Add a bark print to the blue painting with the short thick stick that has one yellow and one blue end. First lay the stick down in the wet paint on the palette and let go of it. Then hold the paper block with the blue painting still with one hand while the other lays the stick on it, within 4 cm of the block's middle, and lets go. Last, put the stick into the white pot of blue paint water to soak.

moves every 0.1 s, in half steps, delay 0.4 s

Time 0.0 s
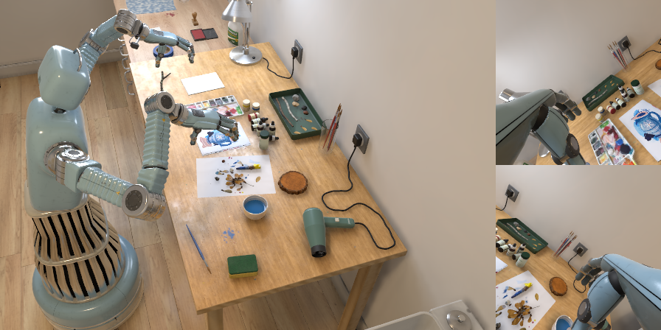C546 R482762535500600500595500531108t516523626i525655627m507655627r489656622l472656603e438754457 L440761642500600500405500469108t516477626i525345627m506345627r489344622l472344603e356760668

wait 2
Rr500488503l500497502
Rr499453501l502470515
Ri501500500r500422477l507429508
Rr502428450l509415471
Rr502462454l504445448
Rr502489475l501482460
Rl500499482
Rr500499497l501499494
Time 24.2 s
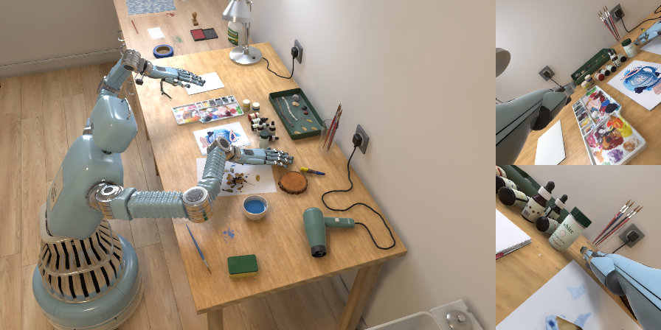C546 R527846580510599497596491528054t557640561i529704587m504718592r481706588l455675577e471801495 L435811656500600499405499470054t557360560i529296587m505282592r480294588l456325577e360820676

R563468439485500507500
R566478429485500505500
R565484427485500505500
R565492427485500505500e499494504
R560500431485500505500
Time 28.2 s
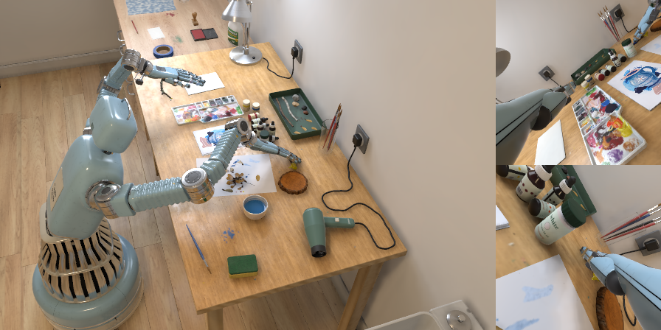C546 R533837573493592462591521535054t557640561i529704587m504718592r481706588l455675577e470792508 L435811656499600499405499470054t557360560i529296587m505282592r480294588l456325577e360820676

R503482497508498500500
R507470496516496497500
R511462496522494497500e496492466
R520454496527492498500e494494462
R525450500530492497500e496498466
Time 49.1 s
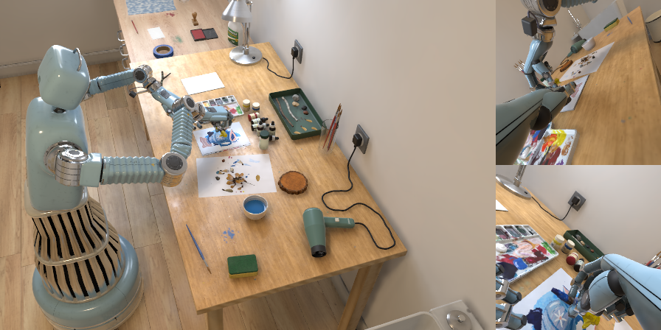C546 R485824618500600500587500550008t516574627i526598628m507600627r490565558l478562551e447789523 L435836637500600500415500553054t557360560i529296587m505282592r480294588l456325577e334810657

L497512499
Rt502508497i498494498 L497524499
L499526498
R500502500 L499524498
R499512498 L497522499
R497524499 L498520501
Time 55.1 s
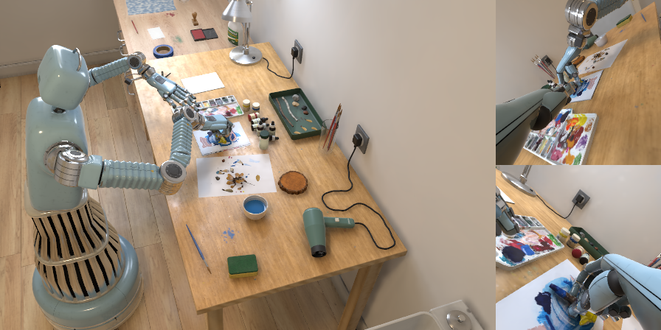C546 R485833616502600501585497552011t516574627i525602627m507602627r491562566l480561557e446794519 L430827651500600500411500545054t557360560i529296587m504283592r480294588l456325577e328804660

R504412478477494480500r499501498
R514428452474496479500
R523448426475496481500e517454455
R528468408478496484500r500502498l501500499e516468430
R532480400481496487500e512480419
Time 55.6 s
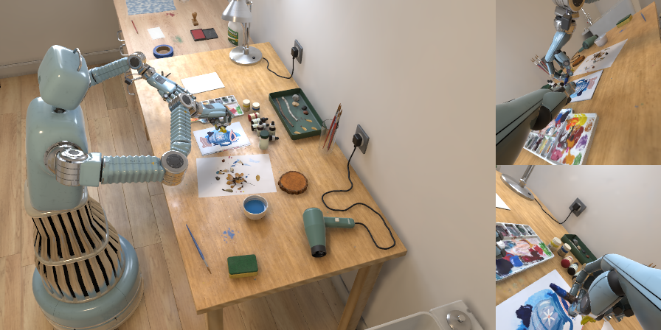C546 R485814614513599490583494555010t516574626i525601627m507600627r491562560l478562552e450781521 L430827651500600500411500545054t557360560i529296587m504283592r480294588l456325577e328804660

R533494398484498488500e507488414
R534500399484498488500e502490411
R531500398483498486500e496490413
R531502398481498487500e490490413
R531502398481498487500e485488417
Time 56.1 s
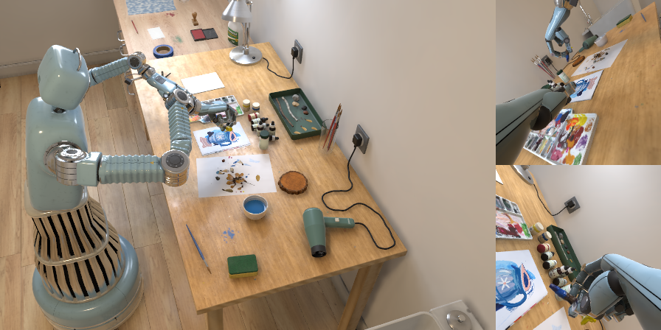C546 R493803591530591472580492560010t516574626i525600627m507600627r491564558l479562551e453773503 L430827651500600500411500545054t557360560i529296587m504283592r480294588l456325577e329805660

R532504400481496487500e480486414
R532504400481496487500e474486418
R531502398483498486500e469484420 Le504506499
R531504398486498488500e464484419
R534506399486498490500e459484423
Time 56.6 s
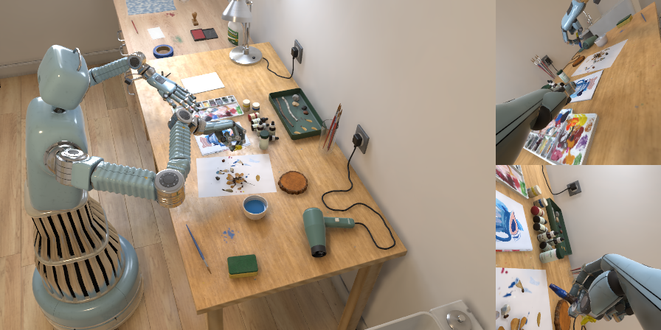C546 R502803566541582461578491563010t516574626i525600627m507600627r491564558l479562551e451771484 L430827651500600500411500545054t557360560i529296587m504283592r480294588l456325577e328804660

R534506399486498490500e455482428
R530510401486498488500e455484436
R528520408483498484500e461492449
R526526421480498483500
R516524449483498484500 L500498500
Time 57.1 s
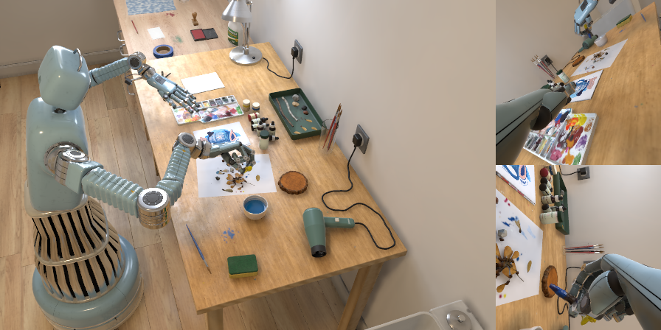C546 R512803535553569450574492567010t516574626i525600627m507600627r491564558l479562551e439766457 L430827651500600500411500545054t557360560i529296587m504283592r480294588l456325577e329805659

R506520477486498490500
R500512494
R499504498497500499500 L500500500
hold
hold
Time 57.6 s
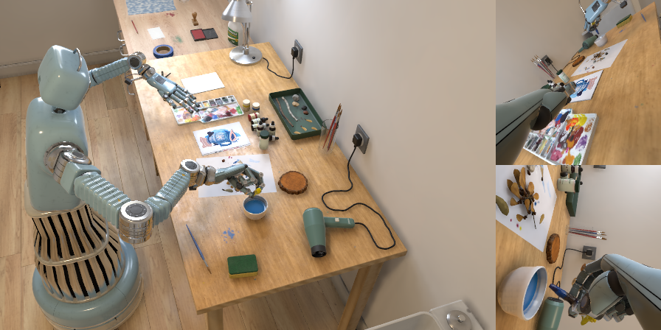C546 R518808514562552441571493570010t516574626i525600627m507600627r491564558l479562551e432766448 L430827651500600500411500545054t557360560i529296587m504283592r480294588l456325577e329805660

R497520503
R495540506
R495550506
R495546506
R493540504
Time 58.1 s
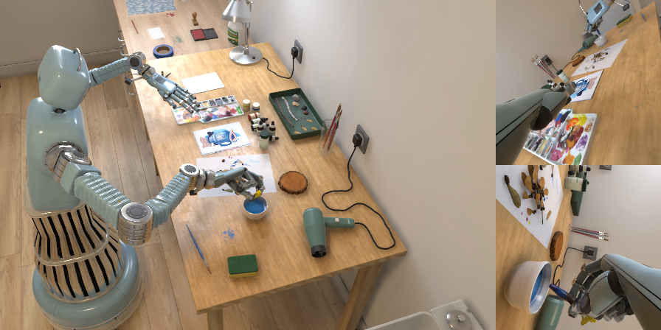C546 R519809514563550441571494570010t516574626i525600627m507600627r491564558l479562551e433767449 L430827651500600500411500545054t557360560i529296587m504283592r480294588l456325577e329805660

R495530504500498500500
R499514503
R500504500
hold
hold
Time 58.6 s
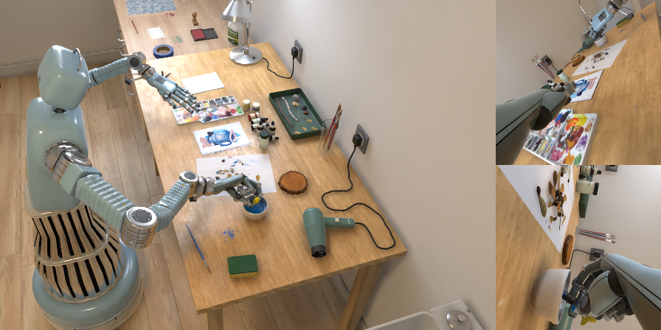C546 R517822515563550441571494570010t516574626i525600627m507600627r491564558l479562551e434774450 L430827651500600500411500545054t557360560i529296587m504283592r480294588l456325577e329805660

Rt502506498r499501500
Rt501505499i500497500m499496499
Rt500502500i500499500m500499500r500501500
R499496498t499499500i500501500m500501500r501500500
Rt500497500i500503500m500503500
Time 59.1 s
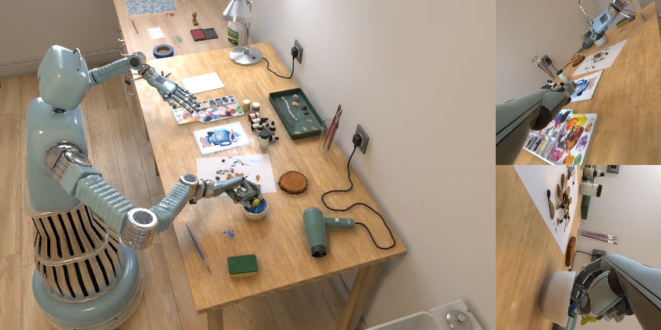C546 R517823516564550441571494571010t516574626i525600627m507600627r491564558l479562551e434775450 L430827651500600500411500545054t557360560i529296587m504283592r480294588l456325577e329805660

R500496500t500496502i500505500m500505500
R500496500t500493500i500508500m500511500r500497504l501499505
R500494500t500498500m500508500r499499509l500499504
R498480501t500501499m500504500r499501507l501499507
R498464501t500501500r499500504l500500504
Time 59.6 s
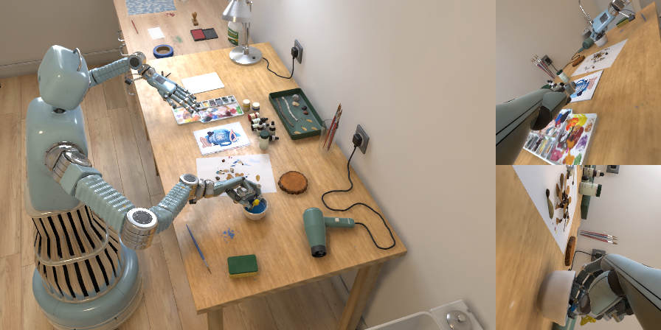C546 R517823515564550441570494571015t516571626i526603627m507603627r491564558l479562551e433774450 L430827651500600500411500545054t557360560i529296587m504283592r480294588l456325577e329805660

R493438498t500499500r500500503l500501504e496460495
R484418497t500498499r500500503l501500502e490444488
R463410495509502508500t501501498m500499500r500500503l501500502
R445412492515502516500r500500503l501500502
R430422490519502519500
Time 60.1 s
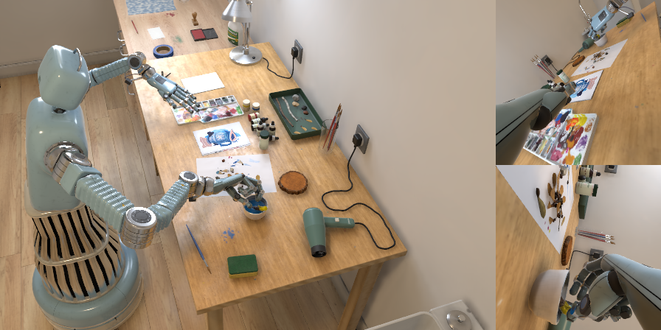C546 R517817515564550441570494571027t516567629i526610627m507611628r491563567l479561559e433769449 L430827651500600500411500545054t557360560i529296587m504283592r480294588l456325577e329805660

R424440490521502521500l501500501
R438458490516502518500l501499501
R458472492510502512500
R478488496506502506500
hold
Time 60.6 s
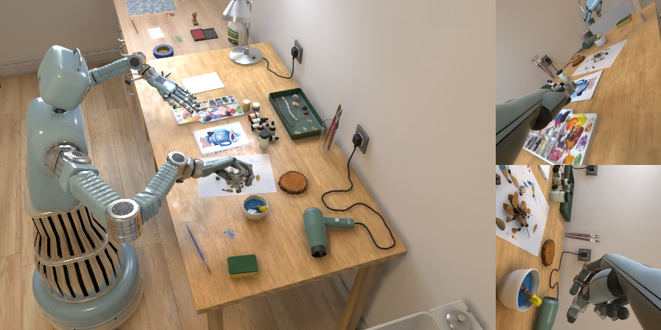C546 R503795514557563447572493569026t517567626i526610627m507610628r491563571l479561562e422753441 L430827651500600500411500545054t557360560i529296587m504283592r480294588l456325577e329805660

hold
hold
hold
hold
hold
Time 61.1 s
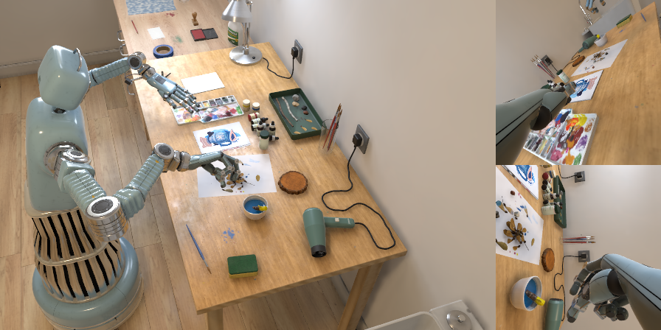C546 R495790513551571451573494568026t517568626i526610627m507610628r491563571l480560563e418749439 L430827651500600500411500545054t557360560i529296587m504283592r480294588l456325577e329805660

hold
hold
hold
hold
hold
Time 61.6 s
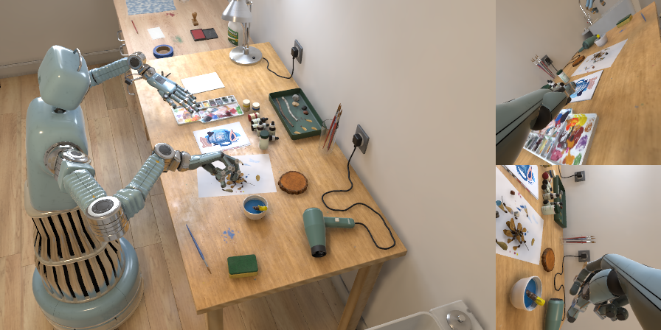C546 R495790513551571451573494568026t517568626i526610627m507610628r491563571l480560563e418749439 L430827651500600500411500545054t557360560i529296587m504283592r480294588l456325577e329805660

hold
hold
hold
hold
hold
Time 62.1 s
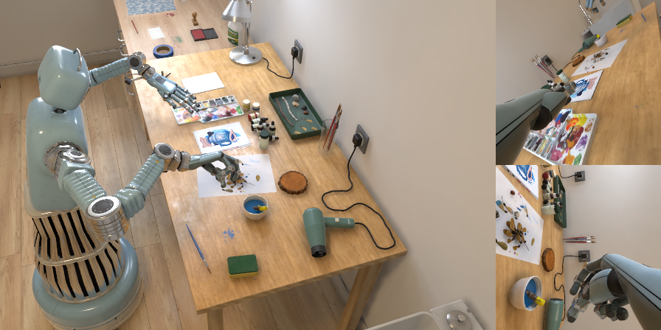C546 R495790513551571451573494568026t517568626i526610627m507610628r491563571l480560563e418749439 L430827651500600500411500545054t557360560i529296587m504283592r480294588l456325577e329805660

hold
hold
hold
hold
hold
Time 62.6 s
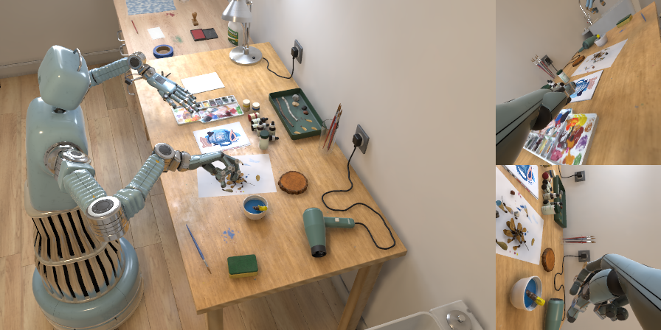C546 R495790513551571451573494568026t517568626i526610627m507610628r491563571l480560563e418749439 L430827651500600500411500545054t557360560i529296587m504283592r480294588l456325577e329805660

done
